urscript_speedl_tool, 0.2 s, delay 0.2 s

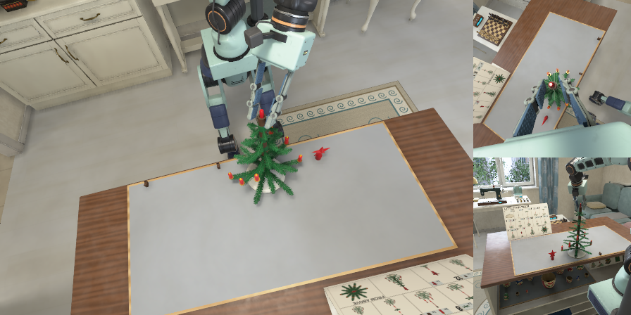R -2 466 328, -30 86 -41, -81 -1 58, 34. Camera 849, -12 90 43, 99 13 0

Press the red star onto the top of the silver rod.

speedl(in_tool([-0.035, -0.007, -0.049, -0.05, 0.00, 0.07]), a=5)
rq_move(181)
